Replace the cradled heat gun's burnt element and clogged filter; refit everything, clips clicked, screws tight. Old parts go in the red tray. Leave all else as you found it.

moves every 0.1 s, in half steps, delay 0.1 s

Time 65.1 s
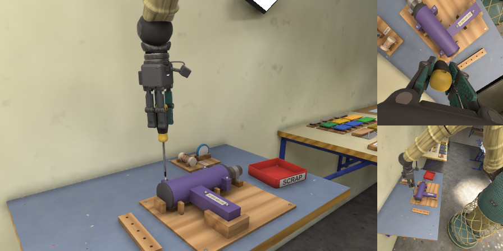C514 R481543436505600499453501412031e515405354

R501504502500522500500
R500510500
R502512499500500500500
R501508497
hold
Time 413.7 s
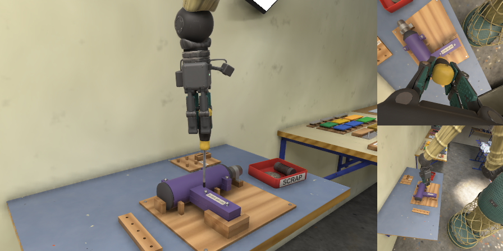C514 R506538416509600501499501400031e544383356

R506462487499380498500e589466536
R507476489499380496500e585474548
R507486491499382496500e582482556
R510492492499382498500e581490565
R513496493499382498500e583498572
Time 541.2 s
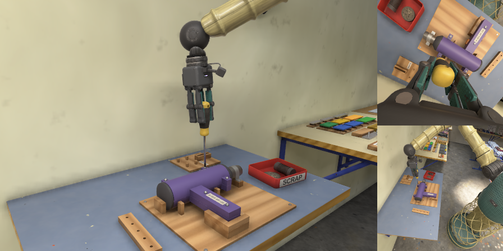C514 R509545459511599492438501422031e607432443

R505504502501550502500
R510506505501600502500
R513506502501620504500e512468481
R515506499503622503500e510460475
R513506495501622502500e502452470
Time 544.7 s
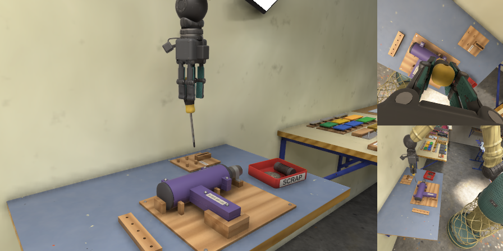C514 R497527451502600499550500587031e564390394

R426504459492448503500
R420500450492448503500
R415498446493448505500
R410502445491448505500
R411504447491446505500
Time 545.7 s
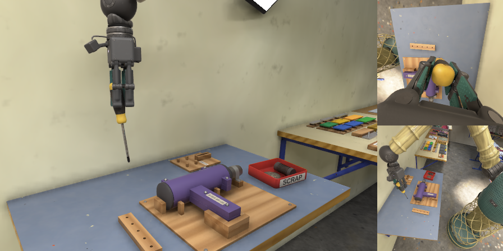C514 R452529425502599486455514588031e548408406

R421502452491448510500
R428502454493448511500
R433502456493448511500
R441500460493450511500
R447502464494450513500
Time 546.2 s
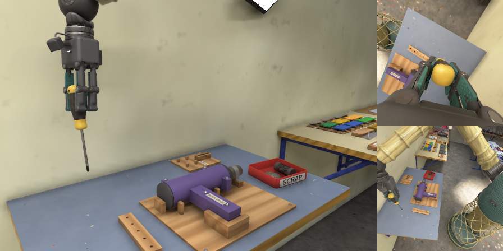C514 R433529413502598479418514555031e537419409

R457502469494448513500
R467500474496448512500
R478498480497450514500
R489498487498450513500
R496498495499464509500
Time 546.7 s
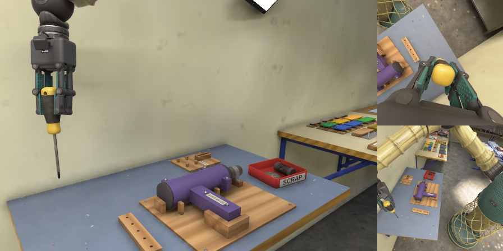C514 R423530406501597476401504510031e533427413

hold
R499500498
R501500496500500500500
hold
R500502500e502510506
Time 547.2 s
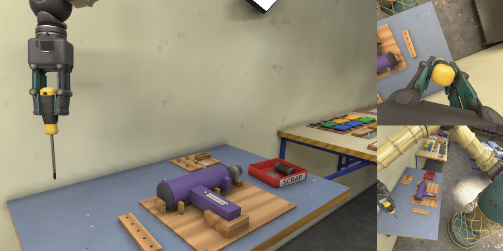C514 R423530405502597476400501499031e534428413

R500514500e502522506
R500532500e501534504
R500544500e500542500
R499552498e498548501
R501550497e498546501
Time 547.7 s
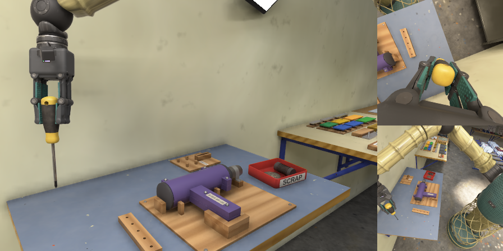C514 R423538406502597476400501499031e533437414

R502542499e500542500
R500538500e500542500
R499538498e500542500
R499540498e500542500
R500540500e500542500
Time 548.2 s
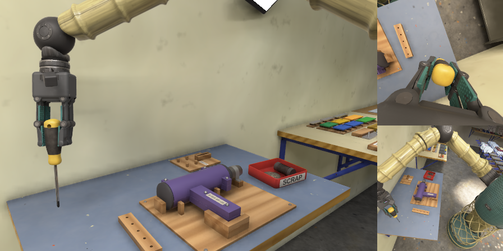C514 R423550406502597476400501499031e533449414

R502540499e500542500
R501536497e502540499
R499528498e504538499
R500516500e502524499
R500504500
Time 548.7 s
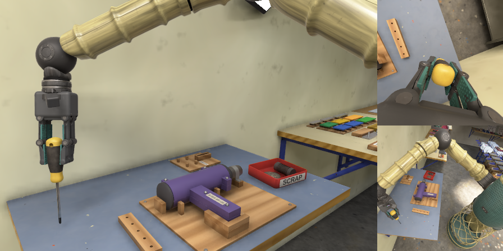C514 R423559406502597476400501499031e534459414

hold
hold
hold
R502502499
R506510506498500501500
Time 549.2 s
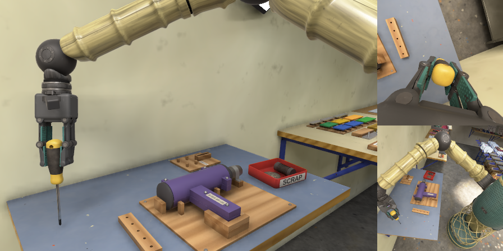C514 R423560406502597476400501499031e534459414

R508520512494500502507
R506518517
R504510522
R501510527
R501514533
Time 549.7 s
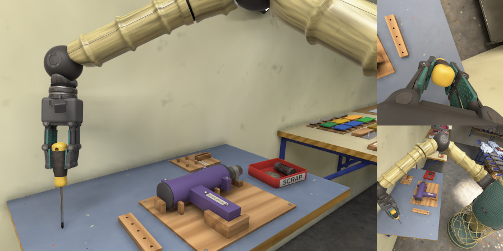C514 R424563410500596472400500499032e536462418

R501520544504500499500
R503526554508500497500
R502536559512500498500
R499540558516498498500
R501546555519500500500
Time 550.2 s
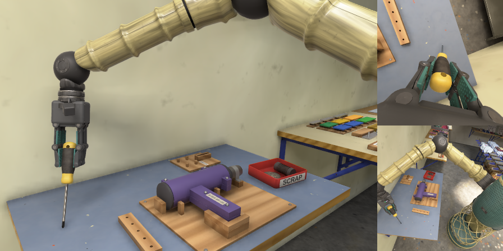C514 R424568423500597477400499499032e534467420

R500552553521500499500
R500554549521500499500
R498558543521500499500
R498562537519500500500
R500564530515500501500
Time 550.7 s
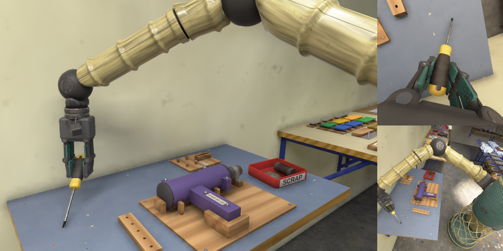C514 R424583436501600494400500499032e528471417

R500558523
R501548515504500501500
R500534511
R500526506
R501518502
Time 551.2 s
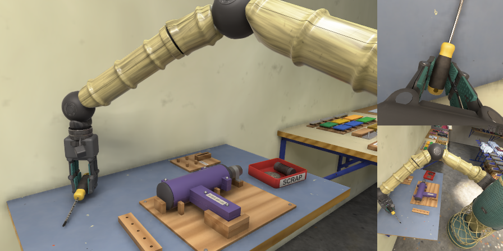C514 R424596442500600499400500499032e525478418

R500512500
hold
R499504498
hold
hold
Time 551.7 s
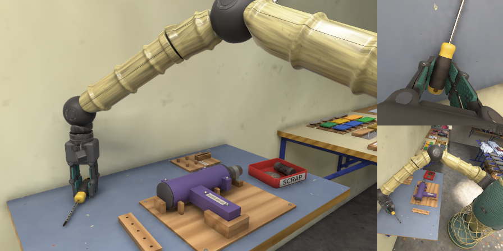C514 R424598442500600498400500499032e525479418

R500500500504498501518
hold
R499498498502500499500
hold
hold
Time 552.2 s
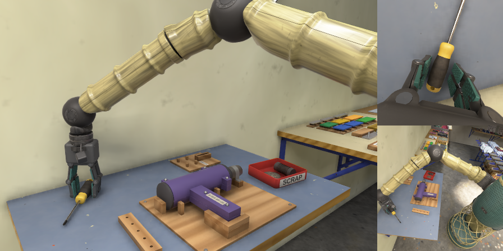C514 R424598442500600499400500499050e524478418

hold
R502494499
R502486499
R500478500e512492504
R499470498
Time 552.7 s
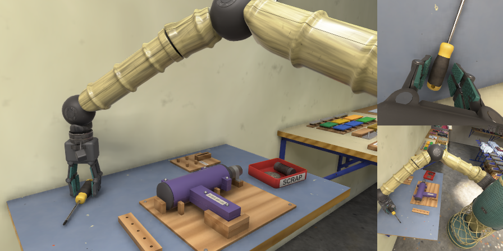C514 R424596442500600500400500499050e525477418

R499454498
R499434498
R501418497
R501412497
R500418500
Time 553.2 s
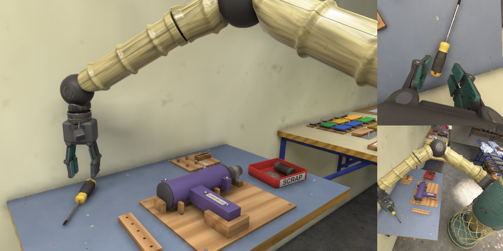C514 R424578442500600500400500499050e530468417

R500430500
R499446498
R499464498
R499482498
hold
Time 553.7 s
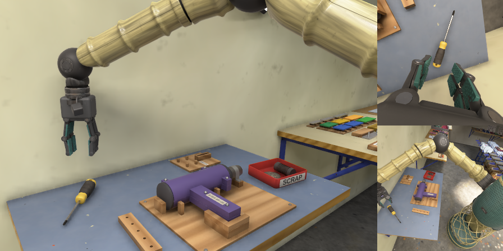C514 R424565442500600500400500499050e532462415

hold
hold
hold
hold
hold
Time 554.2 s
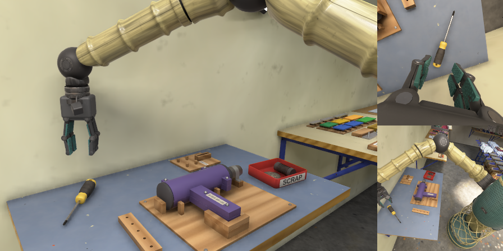C514 R424565442500600500400500499050e532462415

hold
hold
hold
hold
hold
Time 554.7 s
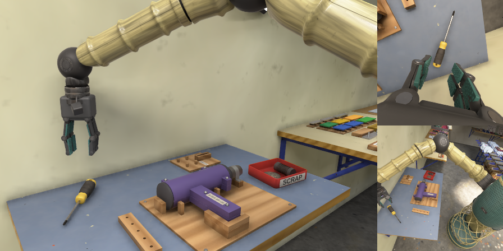C514 R424566442500600500400500499050e532462415

done
